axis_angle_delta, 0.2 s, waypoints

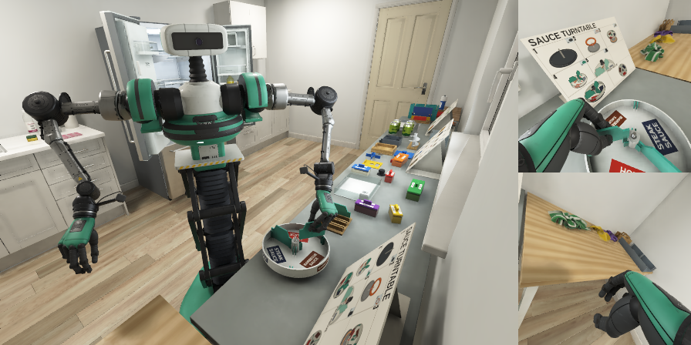R 350 -405 136, 18 -3 -98, 97 -17 18, 29, tips 15 25 124, 23 69 125, 7 69 126, -10 40 66, -22 39 60. L 387 305 117, 0 -47 -89, -99 -10 5, 0, tips 14 -37 125, 23 -51 126, 6 -54 125, -10 -42 58, -22 -41 52. Base. Camera 1007 -52 674, -87 24 -43, 28 96 -4

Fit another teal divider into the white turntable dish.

right position: 0.0 0.0 0.0; gripper: 2.9; thumb: 0.0 0.0 0.0; index: 0.0 0.0 0.0; middle: 0.0 0.0 0.0; ring: 0.0 0.0 0.0; little: 0.0 0.0 -0.1
left position: -0.1 0.0 -0.1; rotation: 0.06 0.05 1.00 0.5; gripper: 0.0; thumb: 0.2 -0.9 -0.3; index: 0.0 0.1 -0.1; middle: 0.0 0.4 -0.2; ring: 0.0 0.1 0.0; little: 0.1 0.0 0.0
base: 0.0 0.0 0.0
